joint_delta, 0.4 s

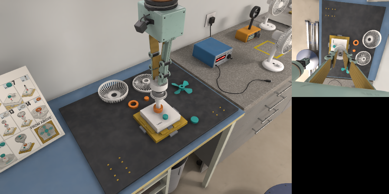R joints 56 33 86 0 61 126, 494 -682 246, -1 0 -100, -3 -100 0, 25. Torso joints 53. Camera 850 -235 689, -40 -60 -69, -82 57 -2

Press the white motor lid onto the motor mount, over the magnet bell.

R500508515500475500490
